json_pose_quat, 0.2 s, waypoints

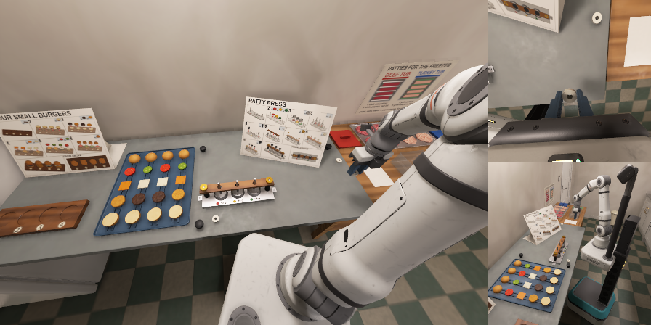R 458 -156 171, 1 -1 -100, 38 -93 1, 27. Base. Head 15 52. Camera -3 169 684, 60 16 -78, 25 -97 0
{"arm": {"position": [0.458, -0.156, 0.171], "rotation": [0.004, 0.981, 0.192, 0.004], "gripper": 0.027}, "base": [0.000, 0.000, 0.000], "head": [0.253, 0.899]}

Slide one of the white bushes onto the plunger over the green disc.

{"arm": {"position": [0.446, -0.099, 0.195], "rotation": [0.001, 0.981, 0.192, 0.003], "gripper": 0.016}}
